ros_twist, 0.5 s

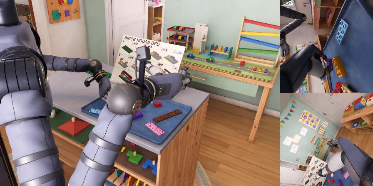R 443 -242 1174, 40 92 3, 90 -39 -19, 96, tips 15 -12 123, 21 106 124, 4 106 125, -13 107 122, -28 104 102. L 427 172 832, 63 -42 -65, 56 83 0, 4, tips 16 -32 122, 17 -58 122, 7 -44 68, -10 -41 61, -22 -40 55. Base. Camera 123 -782 1421, 36 80 -47, 92 -40 2

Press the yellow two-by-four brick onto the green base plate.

right_twist: {linear: {x: 0.000, y: 0.000, z: 0.000}, angular: {x: 0.00, y: 0.00, z: 0.00}}
right_gripper: {position: 0.096}
right_thumb: {thumb_x: 0.000, thumb_y: 0.000, thumb_z: 0.000}
right_index: {index_x: 0.000, index_y: 0.000, index_z: 0.000}
right_middle: {middle_x: 0.000, middle_y: 0.000, middle_z: 0.000}
right_ring: {ring_x: 0.000, ring_y: 0.000, ring_z: 0.000}
right_little: {little_x: 0.000, little_y: 0.000, little_z: 0.000}
left_twist: {linear: {x: 0.011, y: 0.010, z: 0.013}, angular: {x: 0.00, y: 0.00, z: -0.12}}
left_gripper: {position: 0.047}
left_thumb: {thumb_x: -0.001, thumb_y: 0.046, thumb_z: 0.002}
left_index: {index_x: -0.001, index_y: -0.051, index_z: 0.002}
left_middle: {middle_x: 0.000, middle_y: 0.000, middle_z: -0.002}
left_ring: {ring_x: 0.000, ring_y: 0.000, ring_z: -0.001}
left_little: {little_x: -0.001, little_y: 0.000, little_z: 0.000}
cmd_vel: {linear: {x: 0.000, y: 0.000}, angular: {z: 0.000}}
